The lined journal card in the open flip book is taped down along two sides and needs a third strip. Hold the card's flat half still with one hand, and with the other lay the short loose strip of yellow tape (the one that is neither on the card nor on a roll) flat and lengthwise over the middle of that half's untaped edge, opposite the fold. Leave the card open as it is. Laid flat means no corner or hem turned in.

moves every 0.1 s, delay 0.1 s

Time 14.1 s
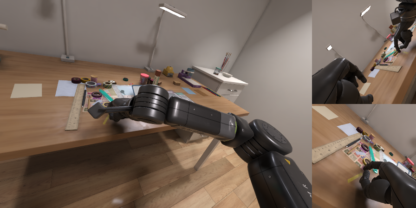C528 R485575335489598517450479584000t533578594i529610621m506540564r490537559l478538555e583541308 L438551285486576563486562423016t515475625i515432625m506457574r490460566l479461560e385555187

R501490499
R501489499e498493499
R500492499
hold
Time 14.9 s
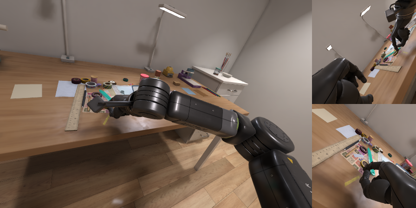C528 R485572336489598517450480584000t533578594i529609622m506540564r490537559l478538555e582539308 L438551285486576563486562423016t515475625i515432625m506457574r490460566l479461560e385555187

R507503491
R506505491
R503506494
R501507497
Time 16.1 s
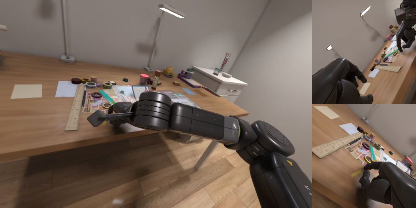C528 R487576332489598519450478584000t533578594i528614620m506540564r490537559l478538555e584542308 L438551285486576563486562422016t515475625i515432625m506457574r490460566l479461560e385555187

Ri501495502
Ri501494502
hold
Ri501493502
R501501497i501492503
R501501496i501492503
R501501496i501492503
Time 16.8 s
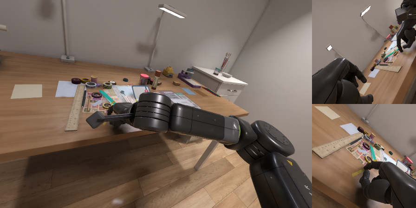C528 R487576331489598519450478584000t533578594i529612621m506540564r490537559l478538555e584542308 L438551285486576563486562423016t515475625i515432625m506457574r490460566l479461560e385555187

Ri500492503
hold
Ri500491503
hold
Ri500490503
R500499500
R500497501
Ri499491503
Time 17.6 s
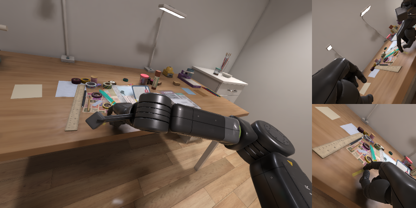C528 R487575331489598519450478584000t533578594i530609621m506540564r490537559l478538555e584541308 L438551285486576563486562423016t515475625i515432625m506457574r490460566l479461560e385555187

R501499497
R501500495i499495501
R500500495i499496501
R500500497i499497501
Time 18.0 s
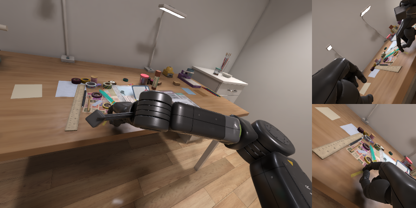C528 R487575330489598518450479584000t533578594i529606622m506540564r490537559l478538555e584541308 L438551285486576563486562423016t515475625i515432625m506457574r490460566l479461560e385555187

hold
Ri500497501
Ri500498501
Ri501499500
R500500498i501500500
R500500496
R500500494
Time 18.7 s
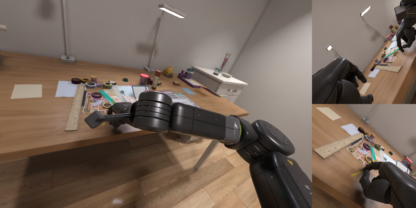C528 R487575330489598518450479584000t533578594i528608622m506540564r490537559l478538555e584541308 L438551285486576563486562423016t515475625i515432625m506457574r490460566l479461560e385555187

R500499493i501499500
R499499493
R499499493i501498501
R500499493
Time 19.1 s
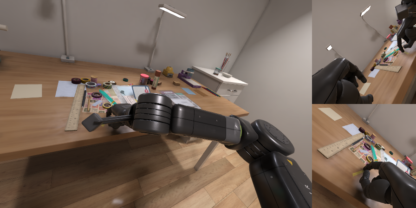C528 R487575327489598518450479584000t533578594i529610621m506540564r490537559l478538555e583541308 L438551285486576563486562423016t515475625i515432625m506457574r490460566l479461560e385555187

R500499494
R500499495
Re499497500
hold
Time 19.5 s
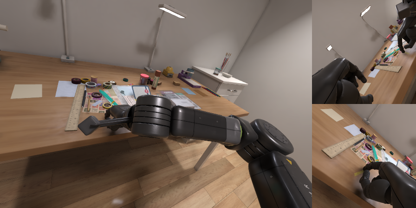C528 R487575325489598518450479584000t533578594i529610621m506540564r490537559l478538555e583540308 L438551285486576563486562423016t515475625i515432625m506457574r490460566l479461560e385555187

hold
Ri500498501
hold
R501497500
R501494500
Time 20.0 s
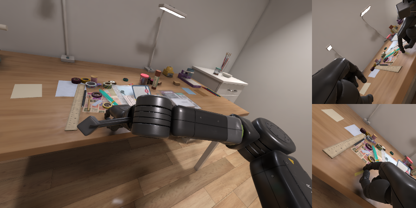C528 R487575325490598518450479584000t533578594i529610622m506540564r490537559l478538555e583540308 L438551285486576563486562423016t515475625i515432625m506457574r490460566l479461560e385555187

R500492501
R500491502i500501499
R500494506
R501496510
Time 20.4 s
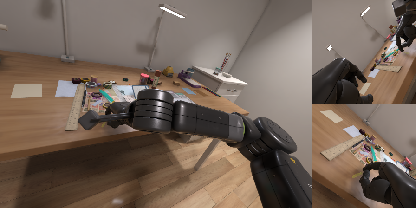C528 R487572327490598518450479584000t533578594i529609622m506540564r490537559l478538555e583539308 L438551285486576563486562423016t515475625i515432625m506457574r490460566l479461560e385555187

R501498508
R501499503
hold
hold
hold
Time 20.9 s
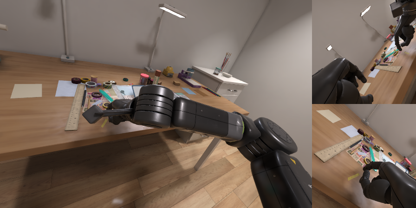C528 R487572329490598518450479584000t533578594i529609621m506540564r490537559l478538555e583539307 L438551285486576563486562423016t515475625i515432625m506457574r490460566l479461560e385555187

hold
hold
R500499499
hold
hold
R500499499
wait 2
R501502497
R502505495
R502506496
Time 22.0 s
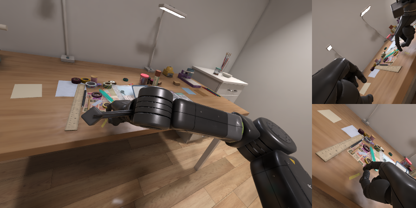C528 R487573328490598518450479584000t533578594i529609621m506540564r490537559l478538555e584540308 L438551285486576563486562423016t515475625i515432625m506457574r490460566l479461560e385555187

R501504497
R500502498
R500501498
R500500497
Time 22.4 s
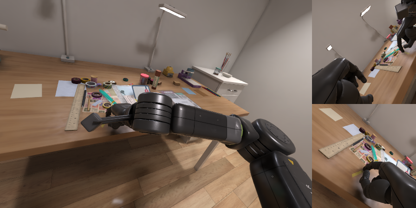C528 R487575327490598518450479584000t533578594i529609621m506540564r490537559l478538555e584540308 L438551285486576563486562423016t515475625i515432625m506457574r490460566l479461560e385555187

R501499496
hold
R501499497
R500499496
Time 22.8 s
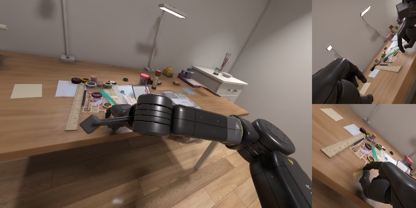C528 R487575326490598518450479584000t533578594i529610621m506540564r490537559l478538555e584540308 L438551285486576563486562423016t515475625i515432625m506457574r490460566l479461560e385555187

R500499496
R500499497
R500499497
R500499496
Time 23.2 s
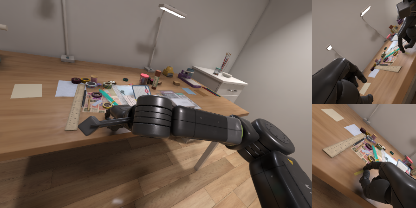C528 R487575325490598518450479584000t533578594i529610621m506540564r490537559l478538555e583540308 L438551285486576563486562423016t515475625i515432625m506457574r490460566l479461560e385555187

R501499496i500499501
R501499497
R501499497
Ri499498501
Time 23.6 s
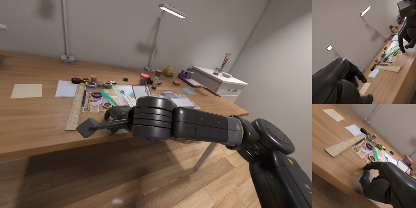C528 R487575324490598518450479584000t533578594i529611621m506540564r490537559l478538555e583540308 L438551285486576563486562423016t515475625i515432625m506457574r490460566l479461560e385555187

Ri499497501
R500499499
Ri500497501
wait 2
R501500497i501497501
R501500496
R500500496
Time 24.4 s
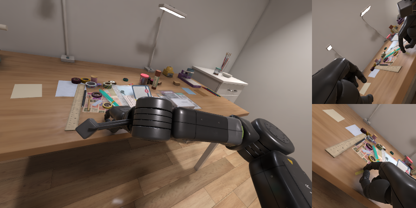C528 R487575323489598518450479584000t533578594i528611621m506540564r490537559l478538555e583540308 L438551285486576563486562423016t515475625i515432625m506457574r490460566l479461560e385555187

R500499496i500496501
R500499495
R501499495
R501500496e501498500
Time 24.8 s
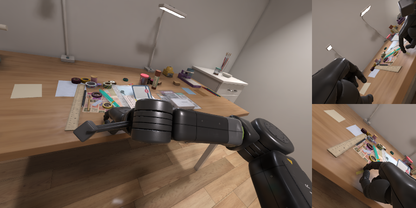C528 R487575322489598518450479584000t533578594i529610621m506540564r490537559l478538555e583540308 L438551285486576563486562423016t515475625i515432625m506457574r490460566l479461560e385555187

R501500497i501497501
hold
hold
hold
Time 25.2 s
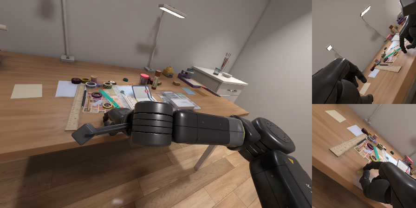C528 R487575321489598518450479584000t533578594i529610621m506540564r490537559l478538555e583539308 L438551285486576563486562423016t515475625i515432625m506457574r490460566l479461560e385555187

R501499501
R501499503
R502499504
R502500505i499498501
R502500505
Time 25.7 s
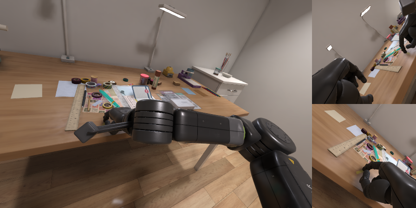C528 R487575322489598518449479584000t533578594i531607622m506540564r490537559l478538555e584540308 L438551285486576563486562423016t515475625i515432626m506457574r490460566l479461560e385555187

R501500506i497499501
R501500506i497500500
R502501506i497501500
R502501506i497502500
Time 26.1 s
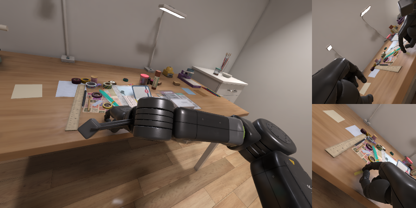C528 R488575324489598518449479584000t533578594i529608622m506540564r490537559l478538555e584540308 L438551285486576563486562423016t515475625i515432625m506457574r490460566l479461560e385555187

R501501506i497502500
R501500505
R501499504i500501499
R501499504
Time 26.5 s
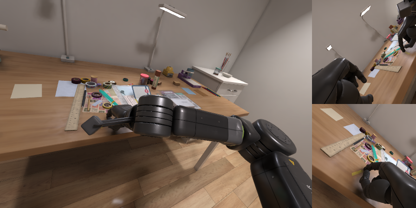C528 R488575327489598518450479584000t533578594i527610622m506540564r490537559l478538555e584541308 L438551285486576563486562423016t515475625i515432625m506457574r490460566l479461560e385555187

R501499505
R501499505i501499500
R501498504
R500496503
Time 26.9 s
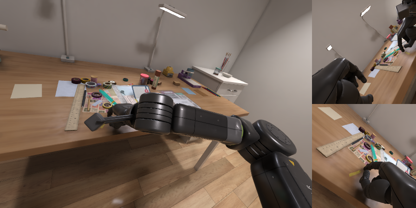C528 R488575329490598518450479584000t533578594i528610621m506540564r490537559l478538555e585541308 L438551285486576563486562423016t515475625i515432625m506457574r490460566l479461560e385555187

R500493502i500499501
R500491500
R501491500
R501494500i501500500
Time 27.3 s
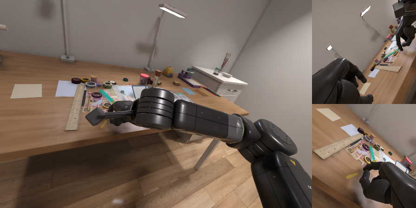C528 R488572329490598518450479584000t533578594i528609622m506540564r490537559l478538555e584540307 L438551285486576563486562423016t515475625i515432625m506457574r490460566l479461560e385555187

hold
R500498499
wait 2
R500503494
R500507490
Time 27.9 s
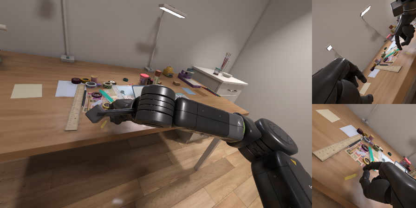C528 R488572329490598518450479584000t533578594i529610622m506540564r490537559l478538555e584540307 L438551285486576563486562423016t515475625i515432625m506457574r490460566l479461560e385555187

R500508490
R500506494e499499500
R500503496e499499500
R500501495
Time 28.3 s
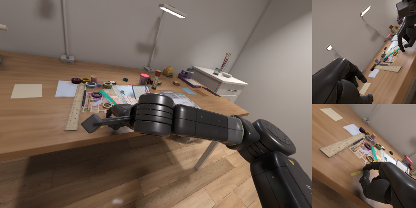C528 R488575326490598518450479584000t533578594i529610622m506540564r490537559l478538555e584540308 L438551285486576563486562423016t515475625i515432625m506457574r490460566l479461560e385555187

R500501494
R500500493i499499500
R500500493
R500500493
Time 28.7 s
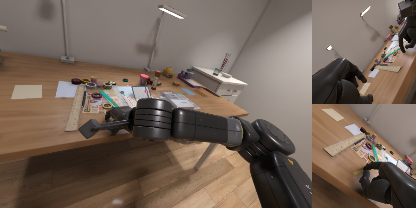C528 R487576324489598518450479584000t533578594i529611621m506540564r490537559l478538555e583541308 L438551286486576563486562423016t515475625i515432625m506457574r490460566l479461560e385555187

R500499492
R500499492i500497501
R500499493
R500499493i501496501
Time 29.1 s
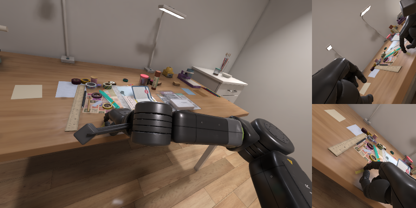C528 R487576322489598518450479584000t533578594i528611621m506540564r490537559l478538555e583540308 L438551286486576563486562423016t515475625i515432625m506457574r490460566l479461560e385555187

hold
Ri501497502
Ri501496502
Ri501497502
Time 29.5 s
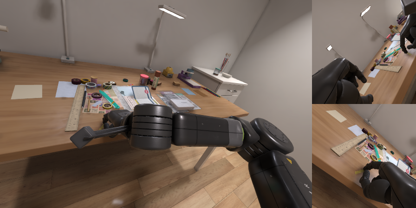C528 R487576320489598518450479584000t533578594i529610621m506540564r490537559l478538555e582540308 L438551286486576563486562423016t515475625i515432625m506457574r490460566l479461560e385555187

hold
R500500498i500497501
R500501495i500499500
R500501493
R500500492i501497501
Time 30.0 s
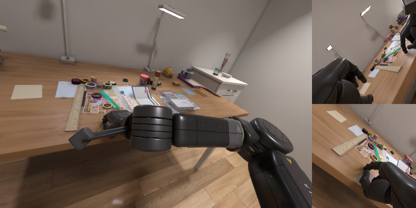C528 R487576319489598518450479584000t533578594i529612621m506540564r490537559l478538555e582540308 L438551286486576563486562422016t515475625i515432625m506457574r490460566l479461560e385555187

R500499492i501495501
R501499492
R501500492i500495501
R500500493i500495502
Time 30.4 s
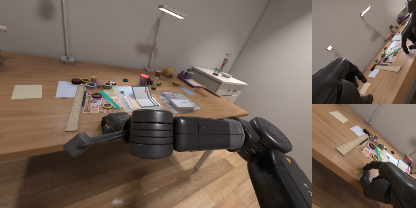C528 R487576316489598518450479584000t533578594i529610621m506540564r490537559l478538555e581540308 L438551286486576563486562423016t515475625i515432625m506457574r490460566l479461560e385555187

R500500494i500495502
hold
hold
hold
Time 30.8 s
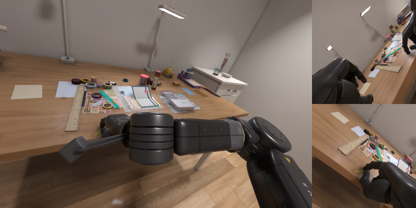C528 R487576315489598518450479584000t533578594i529610621m506540564r490537559l478538555e581540308 L438551286486576563486562423016t515475625i515432625m506457574r490460566l479461560e385555187

R500500496
R499500494
R499500492
R499500492
R499500492i500496502e495495500
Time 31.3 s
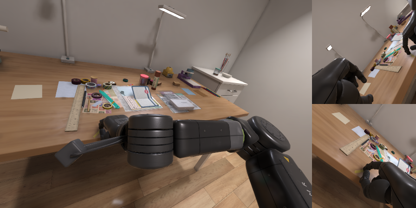C528 R487576313489598518450479584000t533578594i529610621m506540564r490537559l478538555e579539309 L438551286486576563486562423016t515475625i515432625m506457574r490460566l479461560e385555187

R499500493e496496500
hold
R500500497
hold
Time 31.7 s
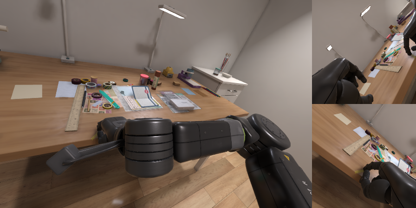C528 R486576311489598518450479584000t533578594i529610622m506540564r490537559l478538555e579538309 L438551286486576563486562423016t515475625i515432625m506457574r490460566l479461560e385555187

hold
R500500496
R499500494
R499500492
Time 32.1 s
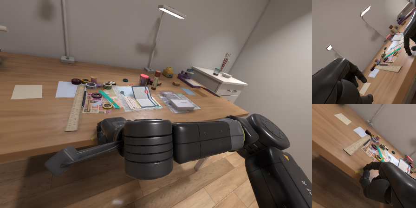C528 R486576310489598518450479584000t533578594i528611621m506540564r490537559l478538555e578538309 L438551286486576563486562423016t515475625i515432625m506457574r490460566l479461560e385555187

R499500492
R499500492
R499500493
R500500495i501495501
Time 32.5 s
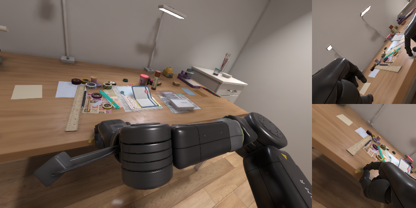C528 R486576307489598518450479584000t533578594i528610621m506540564r490537559l478538555e576538309 L438551286486576563486562423016t515475625i515432625m506457574r490460566l479461560e385555187

hold
Ri501495501
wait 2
R501499500i500495502 Lt500499500i499501500
R501496501
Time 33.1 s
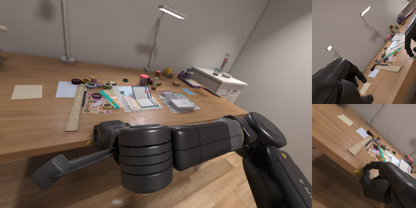C528 R486576307489598518450479584000t533578594i529609621m506540564r490537559l478538555e576538309 L438551286486576563486562423015t515475625i515432626m506457574r490460566l479461560e385555187

R501491502
R502487503500499500500i500498501
R506488508500493500500i500502499
R510490514500486500500i500504499
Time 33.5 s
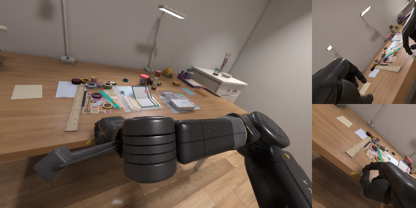C528 R487572308489598518447479582000t533578594i529606623m506540564r490537559l478538555e579537308 L438551286486576563486562423014t515474625i515433626m506457574r490460566l479461560e385555187

R512493518500482500500i500504499
R512494517500481500500 L503500501500499501500
R511494517500481500500 L514506505503497503500
R510494517500481501500 L527513510506495505500
